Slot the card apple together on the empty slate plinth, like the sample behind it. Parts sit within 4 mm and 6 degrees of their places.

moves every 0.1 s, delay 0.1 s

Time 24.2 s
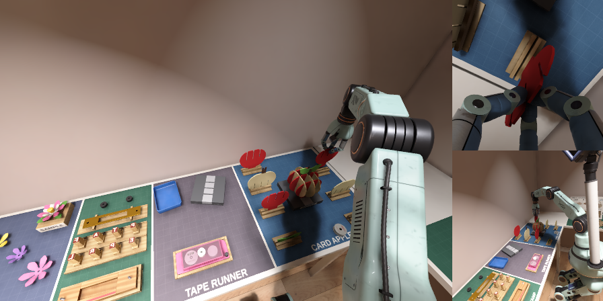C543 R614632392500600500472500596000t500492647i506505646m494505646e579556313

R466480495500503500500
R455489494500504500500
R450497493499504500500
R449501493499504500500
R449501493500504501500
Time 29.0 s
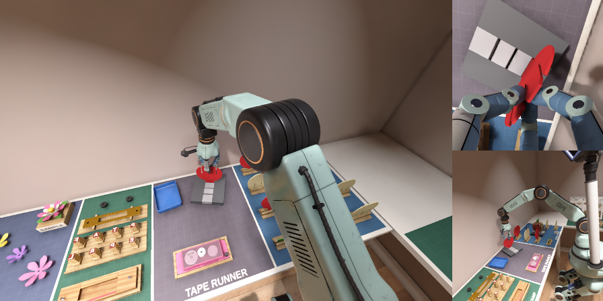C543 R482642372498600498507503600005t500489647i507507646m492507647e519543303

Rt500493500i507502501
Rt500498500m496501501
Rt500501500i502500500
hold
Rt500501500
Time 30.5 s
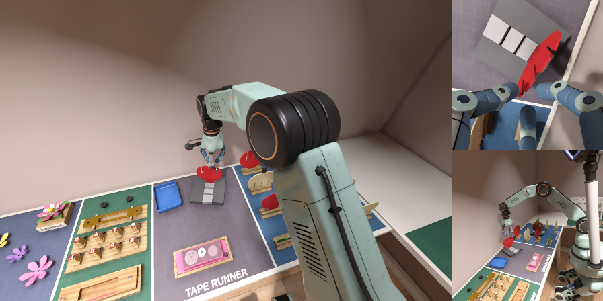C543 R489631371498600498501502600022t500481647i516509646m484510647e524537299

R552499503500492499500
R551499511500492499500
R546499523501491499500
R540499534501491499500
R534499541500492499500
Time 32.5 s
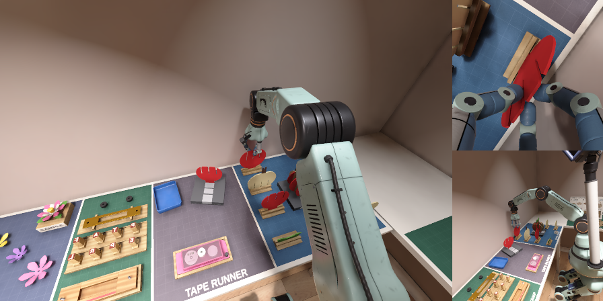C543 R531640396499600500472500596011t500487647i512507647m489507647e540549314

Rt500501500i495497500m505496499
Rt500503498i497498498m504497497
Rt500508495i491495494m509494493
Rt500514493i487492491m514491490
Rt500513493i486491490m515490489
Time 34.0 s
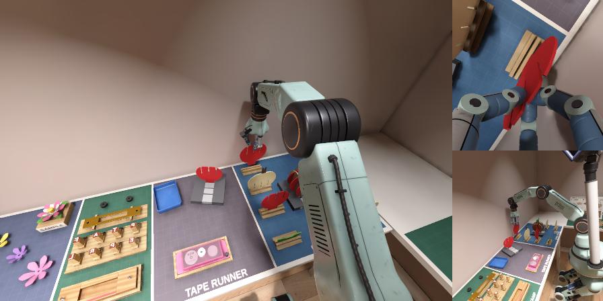C543 R531632396499600500472500596000t500491646i506504645m495505646e541547312

R496479491500503499500
R488482476500505500500
R480491462499506500500
R475495456499507500500
R473496456499507500500
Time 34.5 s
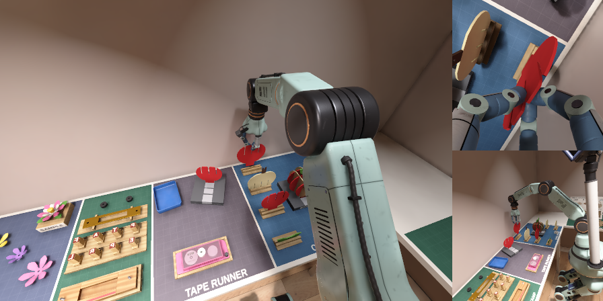C543 R526626386500600500478500598000t500491646i506504645m495505646e539537304

R468496462499507500500
R462496468499507501500
R457497477499507501500t500512493i488492492
R452496485499508500500
R449496492499508500500
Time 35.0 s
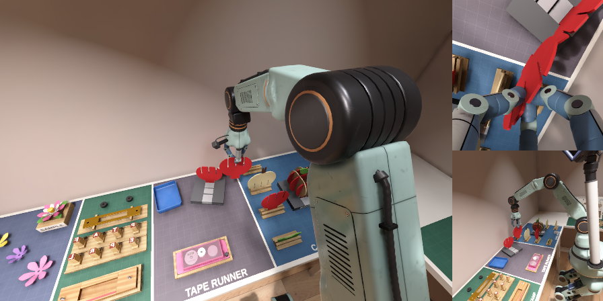C542 R507624367500600500492500600000t500491646i506504645m495505646e533527291

R450499497500507501500
R456509499500506501500
R466519500499506501500
R481524501499505501500
R494523501500503500500
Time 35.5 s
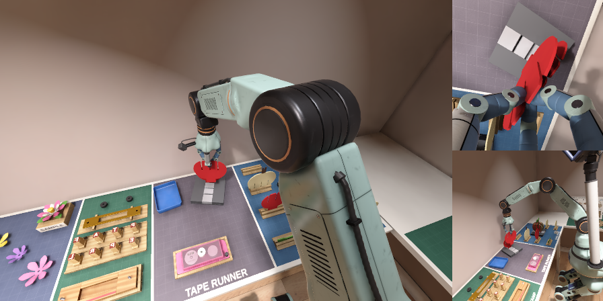C542 R482627365500600499505501600000t500491646i506505645m495505646e522533294

R500514500
hold
hold
R500500500
R500501500
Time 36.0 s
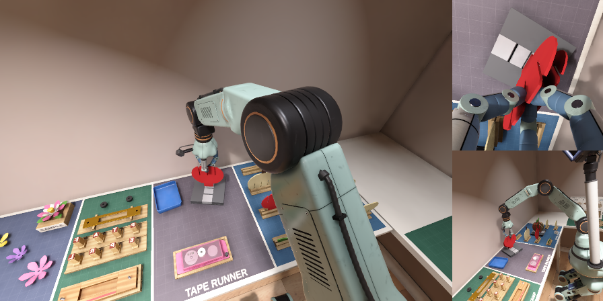C543 R481633365500600499508501600000t500491646i506505645m495505646e521536296

R501504500
R501506500501501501500m513489490
R501507500
R500508500500500500500
R500509500
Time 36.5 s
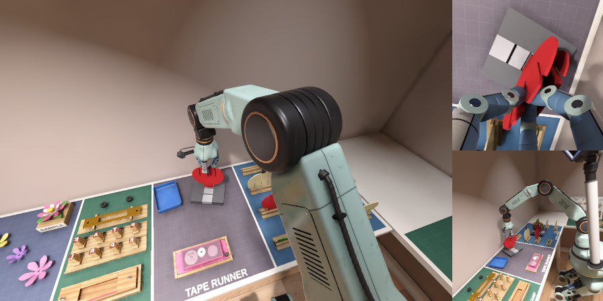C543 R481636365499600499509501600000t500491646i506504645m495504646e521536296

R500508500
R500508500
R500508500
R500505500
hold
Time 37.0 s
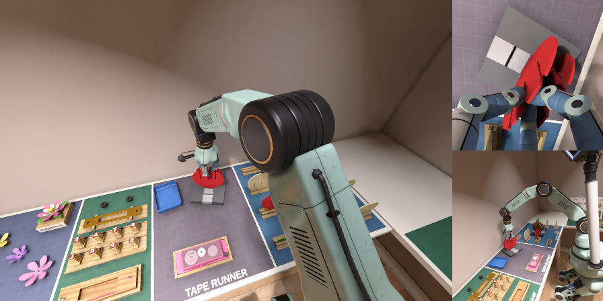C543 R481640365500600499509501600000t500491646i506504645m495504645e520537298

hold
Rt500510495i491494495m510492493
Rt500503498i497498498m503497498
Rt500499500i501500500m499500500
Rt500497500i503502500m497501500
Rt500495500i504502500m496502500
Rt500492500i507504500m490505500
Rt500492500i507503501m490505501
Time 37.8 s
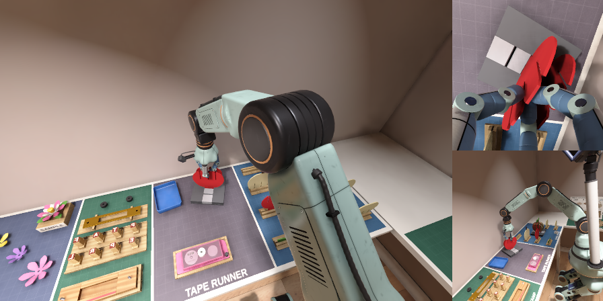C543 R481640365500600499509501600008t500486646i510506645m492506646e520538298

Rt500496500m493503501
Ri503501501
hold
hold
hold
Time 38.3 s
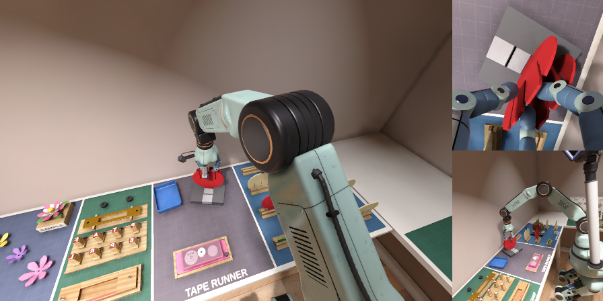C543 R481640365500600499509501600022t500480646i516509646m484510646e520538298

hold
R500487500
R502475499500499500500
R514473494500497500500
R528479489500494500500
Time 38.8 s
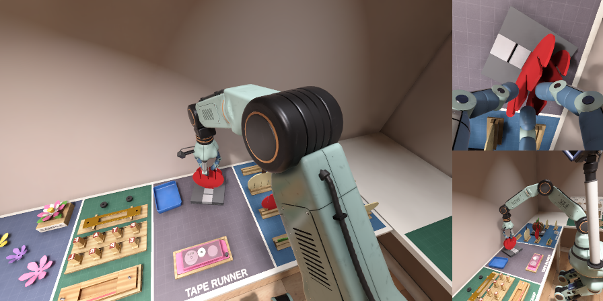C543 R482634364500600499507501600022t500481646i516509646m484510646e521535296

R539488486500493500500
R546497483500493500500
R548501483500492500500
R549501482500492499500
R549501482500493499500
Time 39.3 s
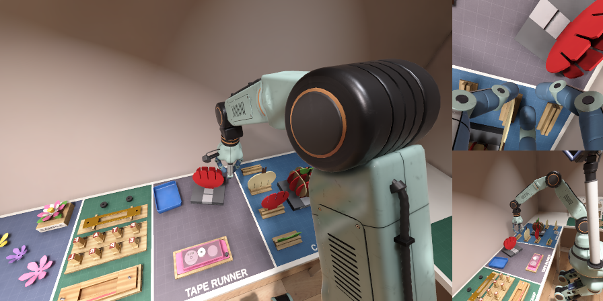C543 R505630356499600500493500600022t500481646i516509646m484510646e532524286

R548501482500493499500
R549502482500492499500
R549502483500492499500
R548501483500493499500
R545501483500493499500
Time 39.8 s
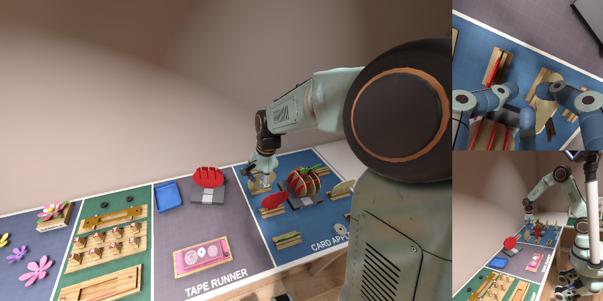C543 R532630346499600500479500598022t500481646i516509646m484510646e542517277

R535504487500495499500
R524506492500497499500
R511504497500498499500
hold
R500500500
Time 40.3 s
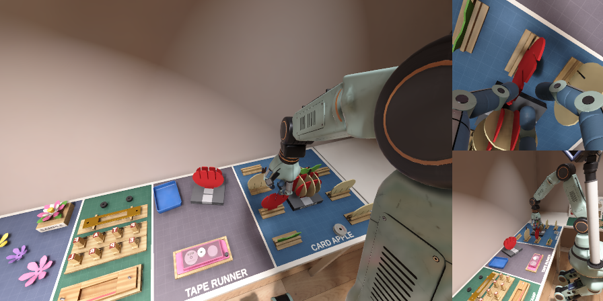C543 R546632341500600501472499596022t500481646i516509646m483510646e546515272

hold
hold
R500509499
R500518498t500504500i496498500m504498500
R500521499
R500519500500499500500t500504500i496498500m504497500
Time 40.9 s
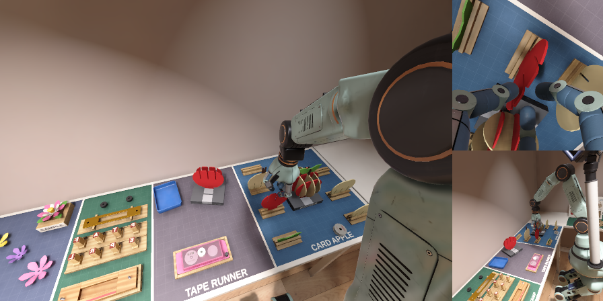C542 R546636340500600500472500596021t500481646i515509646m484509647e546516274

R500511500t500504500i496498500m504497500
R500504500t500504500i496498500m504497500
Rt500504500i496497500m505498500
Rt500504500i496497500m505498500
Rt500502500i496497500m505497500
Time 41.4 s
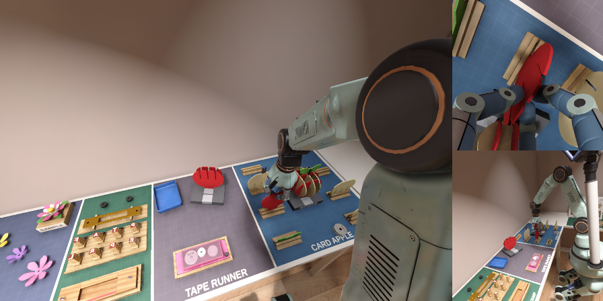C543 R546641340500600500471500596007t500488646i509506647m490506647e546517278

Rt500499500i495497500m505497500
Rt500503498i496497497m504497497
Rt500509496i490494493m509494493
R500499500t500514493i485491488m515491488
R500492500i484491489m515491489
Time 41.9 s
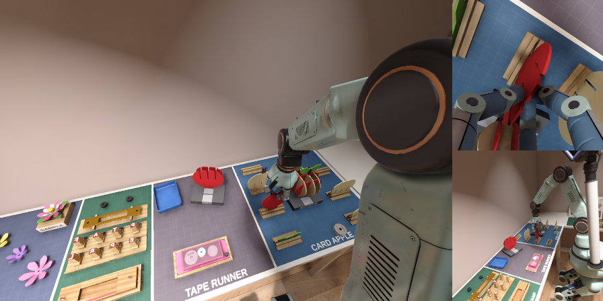C543 R546641340500600500471500596002t500488646i507504647m494504647e546517278

R500485500
R500483499t500512494
R500485500
R500491500
hold
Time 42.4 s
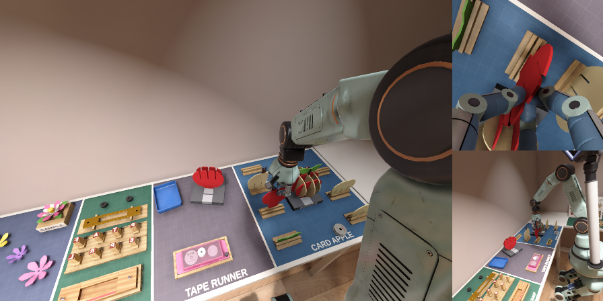C542 R546635340500600501471499596000t500490646i506504646m494504646e546515273

hold
hold
R496488501500502500500
R490478503500503500500
R473482507500505500500
